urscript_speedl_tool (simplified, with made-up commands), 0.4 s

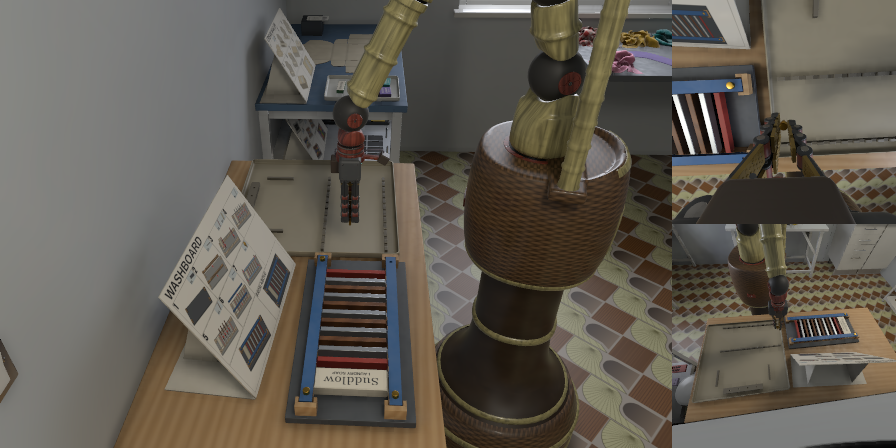R 27 826 1186, 0 100 1, 5 -1 100, 11. Base. Camera 950, -1 59 81, 100 1 0

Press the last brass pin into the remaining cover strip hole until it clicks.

speedl(in_tool([-0.191, -0.175, 0.015, 0.00, 0.00, 0.00]), a=5)
rq_move(254)
set_base([0.000, 0.000, 0.000])
